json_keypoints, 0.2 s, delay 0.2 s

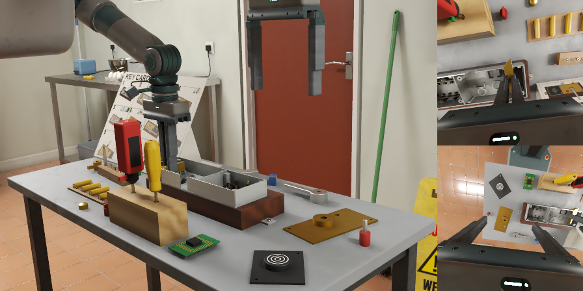R 493 -169 295, 0 0 -100, 0 100 0, 128. L 483 193 76, 0 0 -100, 0 100 0, 8. Base. Camera -209 -780 417, 64 73 -24, 74 -67 -5
{"right": {"points": [493.6, -169.0, 415.5, 493.3, -243.0, 295.5, 493.3, -95.0, 295.5]}, "left": {"points": [482.6, 193.1, 195.7, 482.6, 207.0, 75.7, 482.6, 179.5, 75.7]}, "base": [0.0, 0.0, 0.000]}

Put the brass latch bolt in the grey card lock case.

{"right": {"points": [493.4, -169.0, 415.5, 493.3, -243.0, 295.5, 493.3, -95.0, 295.5]}, "left": {"points": [482.9, 192.9, 190.8, 482.8, 203.2, 70.8, 482.7, 183.2, 70.8]}, "base": [-0.1, 0.1, 0.000]}
